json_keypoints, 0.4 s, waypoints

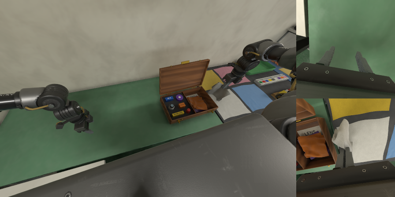R 416 -701 156, 0 0 -100, -1 -100 0, 3. L 408 251 120, 0 0 -100, 100 -1 0, 62. Base. Camera 119 -21 709, 54 -17 -83, -29 -96 0
{"right": {"points": [416.3, -701.0, 276.2, 416.2, -689.7, 156.2, 416.1, -712.6, 156.2]}, "left": {"points": [408.8, 250.5, 240.4, 449.2, 250.3, 120.2, 367.4, 251.1, 120.6]}, "base": [0.0, 0.0, 0.000]}

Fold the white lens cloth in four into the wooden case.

{"right": {"points": [414.9, -672.7, 277.6, 415.0, -661.4, 157.6, 414.8, -684.2, 157.6]}}
